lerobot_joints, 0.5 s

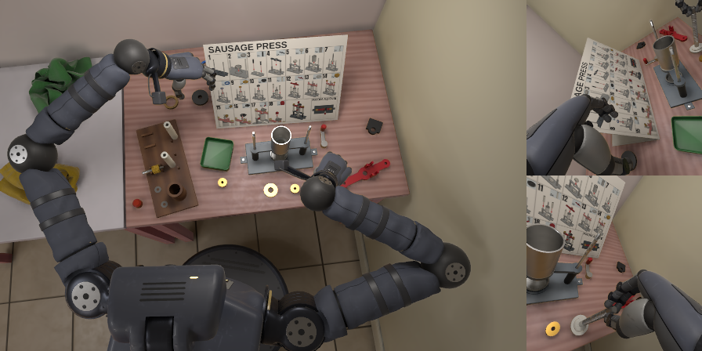R joints 106 63 -85 135 72 -102 92, 435 -250 924, 0 0 -100, 91 -41 0, 5, tips 15 37 124, 24 57 125, 7 56 125, -10 40 64, -21 39 58. L joints 106 38 -87 81 109 -69 -13, 600 120 982, 0 0 -100, -54 84 0, 67, tips 15 -6 124, 24 -88 125, 7 -88 125, -10 -41 66, -21 -39 59. Torso joints 519. Base. Camera 150 -136 1869, 26 4 -96, 15 -99 0
{"right_j1.pos": 106.3, "right_j2.pos": 62.7, "right_j3.pos": -85.0, "right_j4.pos": 135.3, "right_j5.pos": 71.7, "right_j6.pos": -101.9, "right_j7.pos": 91.8, "right_grip.pos": 5, "right_thumb_x.pos": 15.0, "right_thumb_y.pos": 36.8, "right_thumb_z.pos": 124.3, "right_index_x.pos": 24.2, "right_index_y.pos": 56.7, "right_index_z.pos": 125.5, "right_middle_x.pos": 6.6, "right_middle_y.pos": 56.2, "right_middle_z.pos": 125.3, "right_ring_x.pos": -9.8, "right_ring_y.pos": 40.0, "right_ring_z.pos": 63.6, "right_little_x.pos": -20.9, "right_little_y.pos": 38.8, "right_little_z.pos": 57.8, "left_j1.pos": 106.3, "left_j2.pos": 38.1, "left_j3.pos": -87.3, "left_j4.pos": 81.2, "left_j5.pos": 109.1, "left_j6.pos": -68.5, "left_j7.pos": -12.9, "left_grip.pos": 70, "left_thumb_x.pos": 15.3, "left_thumb_y.pos": -5.8, "left_thumb_z.pos": 124.5, "left_index_x.pos": 23.7, "left_index_y.pos": -87.6, "left_index_z.pos": 125.3, "left_middle_x.pos": 6.6, "left_middle_y.pos": -87.8, "left_middle_z.pos": 125.4, "left_ring_x.pos": -10.1, "left_ring_y.pos": -40.6, "left_ring_z.pos": 65.7, "left_little_x.pos": -21.1, "left_little_y.pos": -39.5, "left_little_z.pos": 59.1, "t1.pos": 518.7, "forward.pos": 0.0, "left.pos": 0.0, "turn_left.pos": 0.0}

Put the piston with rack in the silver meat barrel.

{"right_j1.pos": 114.5, "right_j2.pos": 56.3, "right_j3.pos": -80.8, "right_j4.pos": 125.5, "right_j5.pos": 81.0, "right_j6.pos": -102.0, "right_j7.pos": 80.1, "right_grip.pos": 0, "right_thumb_x.pos": 16.1, "right_thumb_y.pos": 49.0, "right_thumb_z.pos": 120.3, "right_index_x.pos": 22.4, "right_index_y.pos": 49.6, "right_index_z.pos": 123.3, "right_middle_x.pos": 5.9, "right_middle_y.pos": 49.9, "right_middle_z.pos": 122.3, "right_ring_x.pos": -9.7, "right_ring_y.pos": 39.8, "right_ring_z.pos": 58.0, "right_little_x.pos": -20.6, "right_little_y.pos": 38.9, "right_little_z.pos": 53.3, "left_j1.pos": 106.4, "left_j2.pos": 38.1, "left_j3.pos": -87.3, "left_j4.pos": 81.2, "left_j5.pos": 109.1, "left_j6.pos": -68.6, "left_j7.pos": -12.9, "left_grip.pos": 70, "left_thumb_x.pos": 15.4, "left_thumb_y.pos": -5.9, "left_thumb_z.pos": 124.5, "left_index_x.pos": 23.7, "left_index_y.pos": -88.5, "left_index_z.pos": 125.3, "left_middle_x.pos": 6.6, "left_middle_y.pos": -88.0, "left_middle_z.pos": 125.4, "left_ring_x.pos": -10.1, "left_ring_y.pos": -40.5, "left_ring_z.pos": 65.8, "left_little_x.pos": -20.8, "left_little_y.pos": -39.5, "left_little_z.pos": 59.2, "t1.pos": 517.9, "forward.pos": 0.0, "left.pos": 0.0, "turn_left.pos": 0.0}
